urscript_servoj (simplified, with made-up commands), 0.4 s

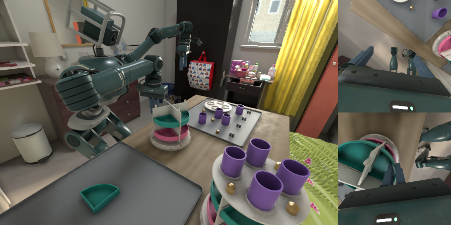R joints 112 53 -93 122 -72 95 -10, 362 -191 931, 0 0 -100, -98 18 0, 8. L joints 137 31 -115 84 -51 97 39, 460 170 1067, 0 0 -100, -12 -99 0, 110. Torso joints 258. Base. Camera 515 -791 1240, -13 88 -46, 99 15 2
right: servoj([1.9493, 0.9192, -1.6309, 2.1272, -1.2517, 1.6554, -0.1802])
right: rq_move(236)
left: servoj([2.3903, 0.5427, -2.0104, 1.4663, -0.8981, 1.6861, 0.6865])
left: rq_move(1)
set_torso([0.258])
set_base([0.000, 0.000, 0.0000])

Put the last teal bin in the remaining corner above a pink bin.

right: servoj([2.0274, 0.9218, -1.6200, 2.1128, -1.1731, 1.6973, -0.1590])
right: rq_move(203)
set_base([0.000, 0.000, -0.0002])
